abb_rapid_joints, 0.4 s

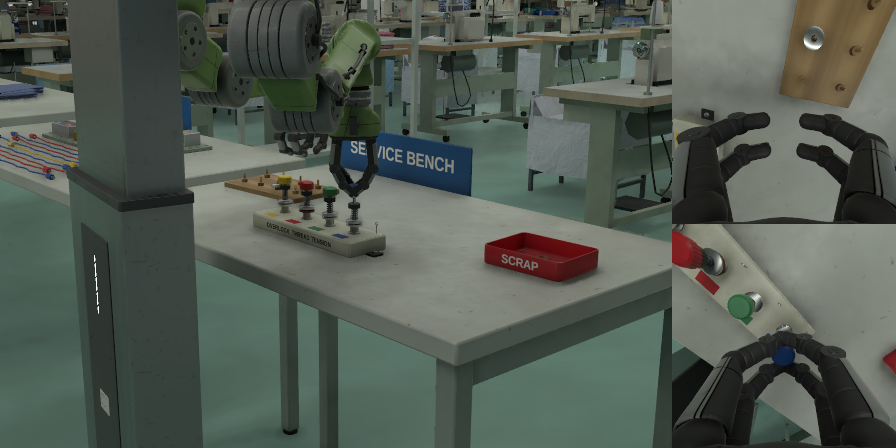R joints -45 -42 86 63 129 136 -154, 314 40 936, 0 0 -100, 85 -53 0, 0, tips 19 -3 146, 18 3 146, -18 3 146, -18 -3 146. L joints 32 -27 76 59 53 -138 -134, 402 396 928, 0 0 -100, 91 42 0, 28, tips 18 22 130, 18 -22 131, -18 -21 130, -18 22 130. Torso joints 767. Base. Camera -567 -1415 1313, 49 84 -25, 86 -50 0
T_ROB_R: MoveAbsJ [-45.4,-42.1,86.0,63.3,128.6,136.4,-153.9], vmax, fine, tool0;
T_ROB_R: g_MoveTo 0.0;
T_ROB_R: Set_thumb [19.1,-3.4,146.3];
T_ROB_R: Set_index [18.4,3.2,146.0];
T_ROB_R: Set_middle [-18.4,2.8,145.8];
T_ROB_R: Set_ring [-18.4,-3.3,146.5];
T_ROB_L: MoveAbsJ [31.8,-26.6,75.8,59.0,53.0,-138.3,-134.3], vmax, fine, tool0;
T_ROB_L: g_MoveTo 28.0;
T_ROB_L: Set_thumb [18.4,22.2,130.5];
T_ROB_L: Set_index [18.4,-21.8,130.6];
T_ROB_L: Set_middle [-18.4,-21.4,130.1];
T_ROB_L: Set_ring [-18.4,21.9,130.3];
Set_torso [767.0];
Set_base [0.0,0.0,0.0];

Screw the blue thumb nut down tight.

T_ROB_R: MoveAbsJ [-45.2,-41.4,84.0,63.6,129.8,134.7,-152.9], vmax, fine, tool0;
T_ROB_R: Set_thumb [18.1,0.4,144.4];
T_ROB_R: Set_index [18.4,-1.7,144.5];
T_ROB_R: Set_middle [-18.4,-1.2,144.3];
T_ROB_R: Set_ring [-18.4,1.6,144.4];
T_ROB_L: g_MoveTo 28.3;
T_ROB_L: Set_thumb [18.4,22.5,130.6];
T_ROB_L: Set_index [18.4,-21.6,130.8];
T_ROB_L: Set_middle [-18.4,-20.9,129.6];
T_ROB_L: Set_ring [-18.4,22.2,130.4];
Set_base [-0.3,0.0,0.0];
